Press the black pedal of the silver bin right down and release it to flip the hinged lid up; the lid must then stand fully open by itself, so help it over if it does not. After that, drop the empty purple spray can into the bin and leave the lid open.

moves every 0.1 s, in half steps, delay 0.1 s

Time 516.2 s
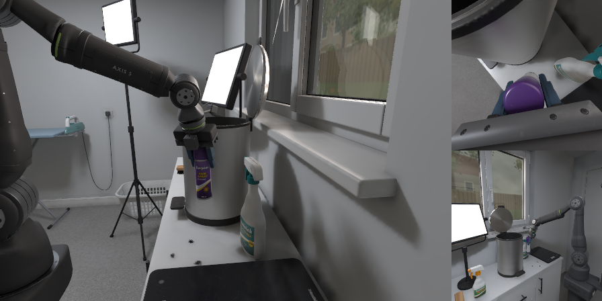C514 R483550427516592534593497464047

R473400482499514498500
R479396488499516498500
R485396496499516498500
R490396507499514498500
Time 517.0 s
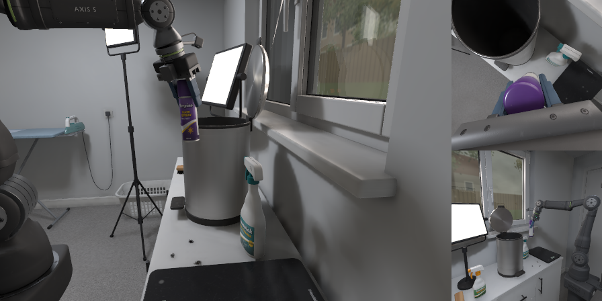C514 R478506428526592529583494445047

R534436574501512502500
R540460585503512500500
R542482595503510500500
R542510595501510502500
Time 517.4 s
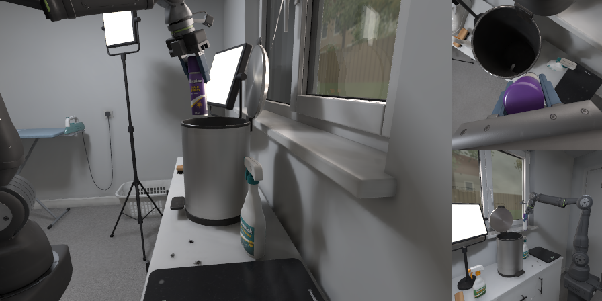C514 R485494444527592527578496437047

R538534593502508503500
R531558583504508502500
R524574573504508502500
R515584560502506503500
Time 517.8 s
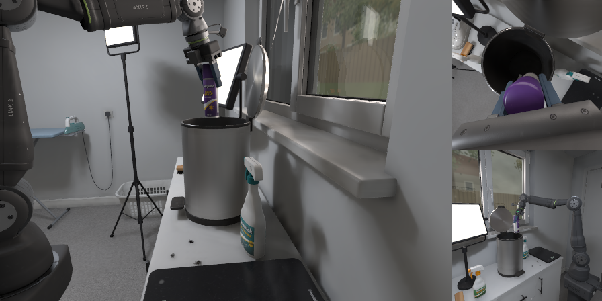C514 R493503463527593527574498432047

R512592548502504503500
R506598537
R504598527
R501584516500502500500
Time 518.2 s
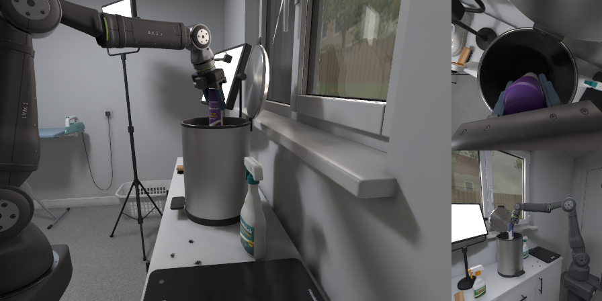C514 R495523473526593527572500431047

R499564506
R498536501
hold
hold
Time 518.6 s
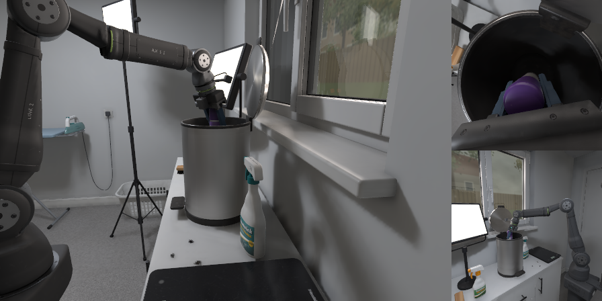C514 R495534475526593527571500430047

hold
R500500500500500500522
hold
hold
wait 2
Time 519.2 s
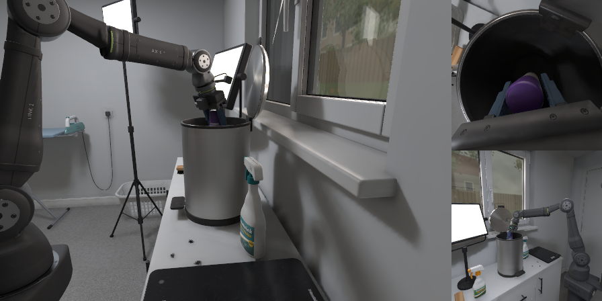C514 R495534475526593527571500430069

hold
R500484500500500500540
R497458500500500500540
R492430499500500500520
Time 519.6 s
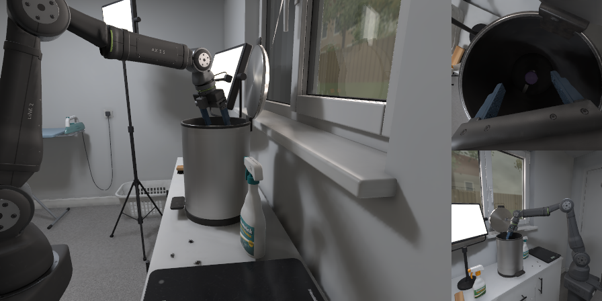C514 R495530474526593527571500430110

R482412498
R469404497
R459404497
R456420497
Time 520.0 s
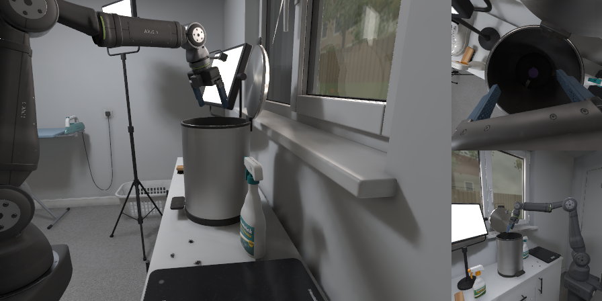C514 R489511474526593527571500430110

R461438496
R471460496
R487484499
hold
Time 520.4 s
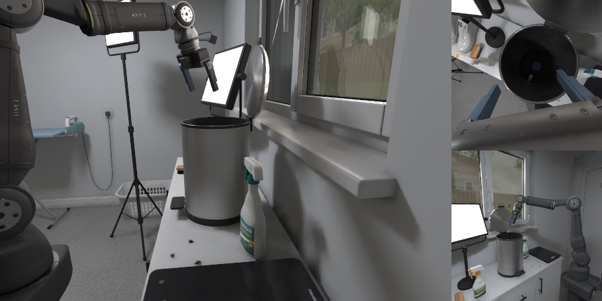C514 R483502473526593527571500430110

hold
R500500500
hold
hold
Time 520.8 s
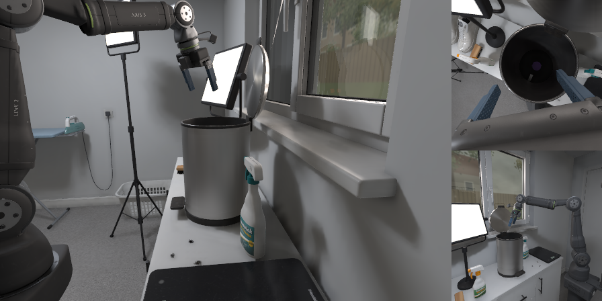C514 R483502473526593527571500430110

hold
hold
hold
hold
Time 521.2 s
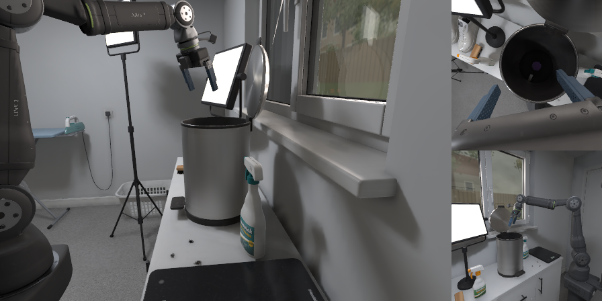C514 R483502473526593527571500430110

done
